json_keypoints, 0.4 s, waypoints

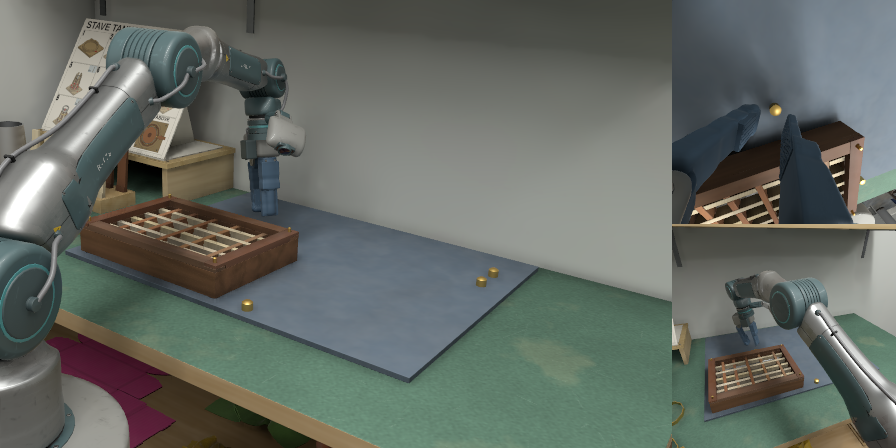R 708 140 69, -11 -19 -98, -48 -85 22, 30. Base. Camera -371 -695 506, 80 51 -32, 55 -83 6
{"arm": {"points": [721.6, 162.8, 186.4, 720.2, 161.3, 63.8, 696.0, 118.7, 74.9]}, "base": [0.0, 0.0, 0.000]}

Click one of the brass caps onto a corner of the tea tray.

{"arm": {"points": [723.3, 160.7, 173.0, 722.5, 159.3, 50.4, 698.0, 116.8, 61.4]}, "base": [0.1, -0.1, 0.000]}
